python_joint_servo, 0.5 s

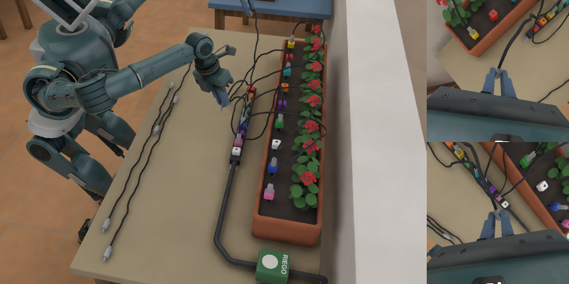R joints 123 30 -107 82 -72 78 -12, 559 -135 211, 31 11 -95, 84 -49 22, 13. L joints 125 60 -107 72 -70 82 -44, 560 409 233, 41 -22 -88, -78 -59 -21, 13. Torso joints 251. Base. Camera 735 -1097 1000, -15 70 -70, 98 21 0
right.servo_j([2.148, 0.531, -1.862, 1.433, -1.250, 1.369, -0.214])
right.gripper.move(0.013)
left.servo_j([2.176, 1.053, -1.859, 1.251, -1.223, 1.429, -0.775])
left.gripper.move(0.013)
torso.move(0.251)
base.move(0.000, 0.000, 0.000)

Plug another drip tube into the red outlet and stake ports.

right.servo_j([2.078, 0.318, -1.832, 1.244, -1.323, 1.057, 0.072])
right.gripper.move(0.000)
left.servo_j([2.058, 0.921, -1.764, 1.000, -1.103, 1.237, -0.721])
left.gripper.move(0.000)
